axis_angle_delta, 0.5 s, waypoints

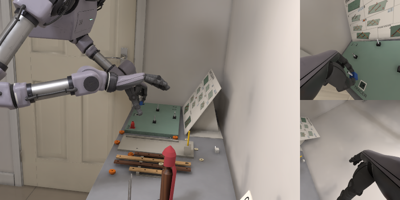R 351 -149 346, 70 8 -71, 60 48 64, 96, tips 15 -12 123, 26 105 124, 5 106 125, -16 106 122, -40 102 103. L 223 562 100, 0 -1 -100, -54 -84 1, 4, tips 14 -33 123, 21 -59 125, 5 -45 63, -12 -42 56, -28 -39 51. Base. Camera 445 -1199 690, -9 95 -31, 99 11 6

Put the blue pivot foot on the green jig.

right position: 0.0 0.0 0.0; rotation: -0.75 -0.19 -0.63 0.1; index: 0.0 0.0 0.0; middle: 0.0 0.0 0.0; ring: 0.0 0.0 0.0
left position: -0.9 15.0 -0.9; rotation: 0.03 0.01 1.00 44.5; gripper: 0.0; thumb: 0.5 -1.9 -0.7; index: -0.2 2.0 -0.8; middle: 0.0 0.0 0.0; ring: 0.0 0.0 0.0; little: 0.0 0.0 0.0
